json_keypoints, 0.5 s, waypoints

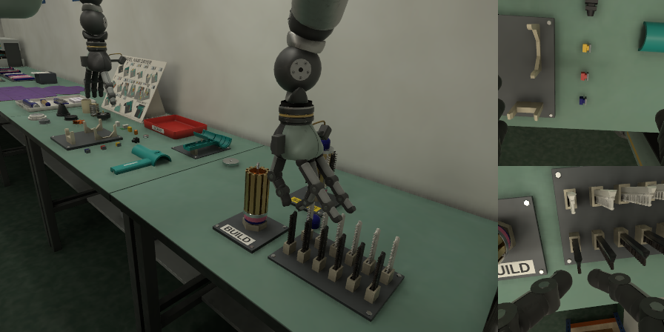R 399 -389 120, -1 -9 -100, 1 -100 9, 13, tips 0 -17 145, 23 100 132, 0 13 146, -23 100 132. L 402 437 182, 0 0 -100, 0 -100 0, 126, tips 0 76 145, 23 -74 147, 0 -74 147, -23 -74 147. Base. Camera -48 -697 404, 67 64 -38, 70 -71 4
{"right": {"points": [400.4, -377.3, 239.9, 399.1, -372.4, 118.9, 399.5, -404.9, 122.0], "thumb": [0.0, -16.9, 144.9], "index": [23.0, 99.6, 131.9], "middle": [0.0, 13.4, 146.2], "ring": [-23.0, 100.0, 131.5]}, "left": {"points": [401.9, 436.9, 302.5, 401.7, 363.7, 182.6, 401.7, 509.8, 182.4], "thumb": [0.0, 75.8, 144.9], "index": [23.0, -74.1, 146.5], "middle": [0.0, -74.1, 146.5], "ring": [-23.0, -74.1, 146.5]}, "base": [0.0, 0.0, 0.000]}

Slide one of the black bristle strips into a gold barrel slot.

{"right": {"points": [399.5, -378.0, 221.7, 398.4, -377.4, 101.1, 398.6, -401.1, 103.3], "thumb": [0.0, -12.0, 145.1], "index": [23.0, 103.2, 128.4], "middle": [0.0, 9.7, 146.5], "ring": [-23.0, 103.1, 128.6]}, "left": {"points": [401.6, 436.8, 302.6, 401.5, 363.6, 182.7, 401.5, 509.7, 182.5]}, "base": [0.0, 0.1, 0.000]}
